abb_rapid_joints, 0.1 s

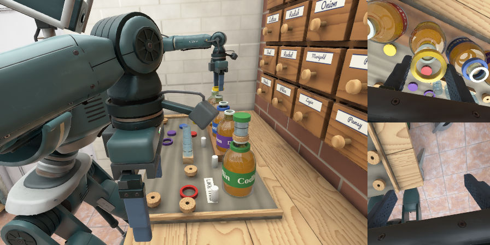R joints 118 80 -95 130 -72 104 -129, 310 -318 234, 0 0 -100, 0 -100 0, 110. L joints 122 50 -120 74 -70 91 -151, 527 377 240, 0 0 -100, 18 -98 0, 55. Torso joints 336. Base. Camera 371 -546 443, -2 93 -38, 100 0 -5
T_ROB_R: MoveAbsJ [118.2,80.5,-95.5,129.6,-71.9,104.0,-128.9], vmax, fine, tool0;
T_ROB_R: g_MoveTo 110.0;
T_ROB_L: MoveAbsJ [121.9,49.8,-120.4,73.8,-69.8,90.9,-150.9], vmax, fine, tool0;
T_ROB_L: g_MoveTo 54.9;
Set_torso [336.5];
Set_base [0.0,0.0,0.0];

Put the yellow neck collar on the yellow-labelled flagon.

T_ROB_R: MoveAbsJ [118.1,80.5,-95.5,129.6,-71.9,104.0,-128.9], vmax, fine, tool0;
T_ROB_L: MoveAbsJ [121.3,49.4,-120.3,72.2,-70.2,90.8,-152.0], vmax, fine, tool0;
T_ROB_L: g_MoveTo 50.9;
Set_base [-0.1,0.0,0.0];
